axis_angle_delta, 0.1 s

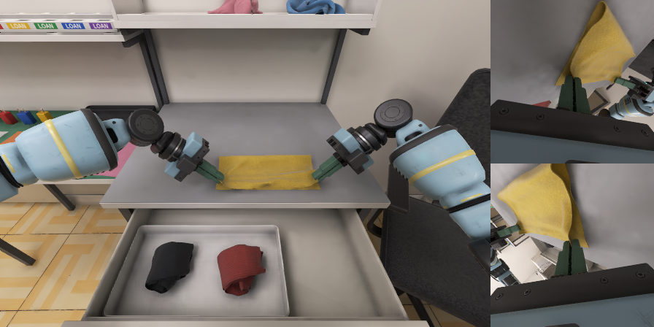R 613 -191 149, -17 69 -71, -8 -72 -68, 2. L 613 73 145, -1 -71 -71, 27 -68 68, 2. Base. Head 0 42. Camera 241 0 528, 74 0 -67, 0 -100 0

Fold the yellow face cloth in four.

right position: -0.4 -0.1 -0.1; rotation: 0.26 0.53 0.81 0.2; gripper: 0.3
left position: -0.3 0.0 -0.1; rotation: 0.21 0.14 -0.97 0.1; gripper: 0.0
